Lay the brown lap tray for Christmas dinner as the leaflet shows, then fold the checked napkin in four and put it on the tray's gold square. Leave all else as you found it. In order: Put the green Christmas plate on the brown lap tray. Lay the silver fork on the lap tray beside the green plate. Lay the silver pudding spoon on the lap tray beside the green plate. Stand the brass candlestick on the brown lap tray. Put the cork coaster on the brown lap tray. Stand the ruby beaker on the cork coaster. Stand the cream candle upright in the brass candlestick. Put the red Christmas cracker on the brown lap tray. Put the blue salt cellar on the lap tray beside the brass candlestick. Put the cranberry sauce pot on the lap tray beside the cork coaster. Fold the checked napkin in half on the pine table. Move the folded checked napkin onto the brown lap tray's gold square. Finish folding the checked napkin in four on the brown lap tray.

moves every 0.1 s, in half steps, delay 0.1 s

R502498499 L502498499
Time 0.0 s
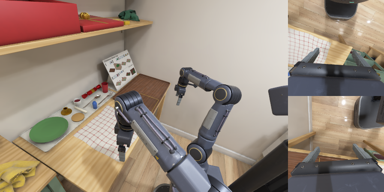C536 R583646448500600500484500401110e609578375 L497624329500600500484500401110e547584272

R502496499 L502496499
R502488499e500490500 L503490497e500490500
R500478497e500478500 L503478497e502478499
R502466496e500466500 L500466497e500466500
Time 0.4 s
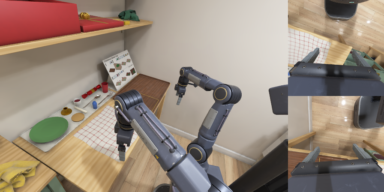C536 R583644448500600500484500401110e609577375 L497622329500600500484500401110e547583272

R503458497e500460500 L500460497e500460500
R502452499e500458500 L502452499e498458501
R502448499e500458500 L503446497e500460503
R502448499e500458500 L502448499e500460503
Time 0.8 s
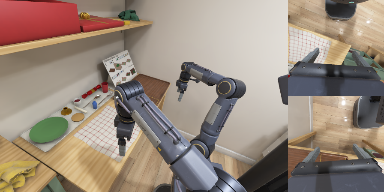C536 R583635448500600500484500401110e609569375 L497613329500600500484500401110e547575272

R500452497e500458500 L502454499e500458500
R500458497e500458500 L500460497e500458500
R502458499e500458500 L502458496e500458500
R503458497e500458500 L503458497e502458499
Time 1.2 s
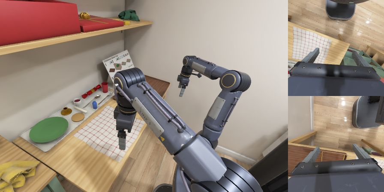C536 R582625448500600500484500401110e609560375 L497603329500600500484500401110e547566273

R503458497e499460498 L502458499e500460500
R502456499e499458498 L502458499e500458500
R500456497e498458501 L502458499e500458500
R500456497e500458500 L502456496e500458500
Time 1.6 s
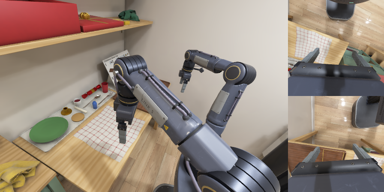C536 R583616448500600500484500401110e609551375 L497594329500600500484500401110e547557272

R503458497e500458500 L502458496e500458500
R503460497e500460500 L503460497e500460500
R502458499e500460500 L502458499e500460500
R502456499e500458500 L502458499e500458500
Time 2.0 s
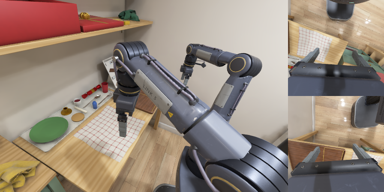C536 R583607448500600500484500401110e609542375 L497585329500600500484500401110e547548272

R500456497e498456501 L500456497e500458500
R500454497e500456500 L502454496e500458500
R503456497e500458500 L502456496e500458500
R503458497e500458500 L503458497e500458500
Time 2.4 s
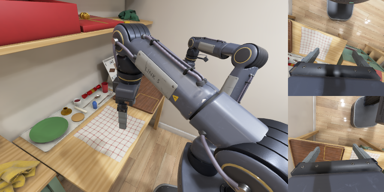C536 R582598448500600500484500401110e609533375 L497576329500600500484500401110e547539272

R502460499e498458501 L502462499e500458500
R500468497e498458501 L502468499e500458497
R502476496e498468501 L503476497e500466497
R503486497e500484500 L503486497e502482499
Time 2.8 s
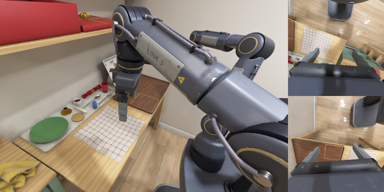C536 R582591448500600500484500401110e609524375 L497568329500600500484500401110e547530272

Re500498500
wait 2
L502498496
R502498496500500500460 L502498496500500500460
R485506476497500500460 L502504485503502503460
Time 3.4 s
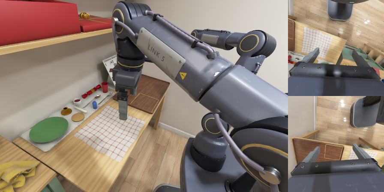C536 R583590448500600500484500401110e609522375 L497568329500600500484500401110e547528272

R458520446491500502460 L502514466504504507460
R441528424489500502500 L505520448505506509500
R436530415487500503500 L506524439505508509460
R436532415486500505460 L506526439505510512460
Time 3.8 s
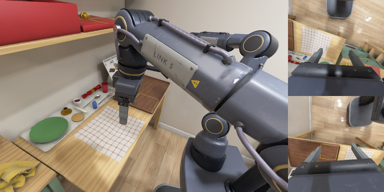C536 R575594439500600495484495401094e611522374 L497571323496600502481501402080e550525264

R434534415484500503460 L504526441505510512500
R434534415486500502460 L504526438505508512500
R432532413486500502468 L504526438505508512500
R435530416486500505500 L504526438505510512500
